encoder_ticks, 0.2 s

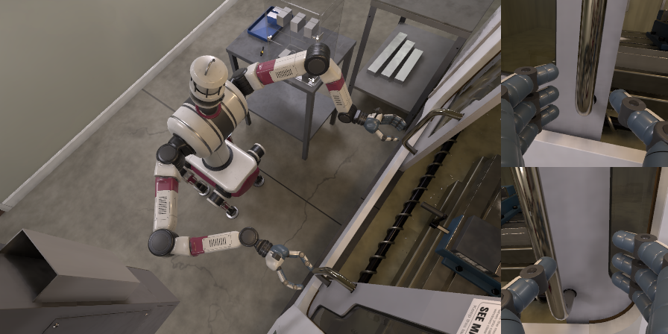R joints 104 55 94 102 3 44 -5, 836 -274 996, 99 6 -12, 6 -100 0, 54, tips 0 -37 145, 23 35 146, 0 35 146, -23 35 146. L joints 144 29 -5 92 -19 59 88, 816 484 919, 98 18 -6, 18 -98 0, 49, tips 0 34 145, 23 -33 146, 0 -33 146, -23 -33 146. Torso joints 93. Camera 840 -355 2054, -36 25 -90, 77 63 -13
3229,2669,3120,3213,2080,2551,1993,54,0,-37,145,23,35,146,0,35,146,-23,35,146,3688,2380,1994,3095,1828,2720,3048,49,0,34,145,23,-33,146,0,-33,146,-23,-33,146,93

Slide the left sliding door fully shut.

3311,2697,3107,3269,2100,2579,1992,55,0,-37,145,23,35,146,0,35,146,-23,35,146,3792,2407,1989,3154,1814,2733,3016,50,0,35,145,23,-33,147,0,-33,147,-23,-33,147,70
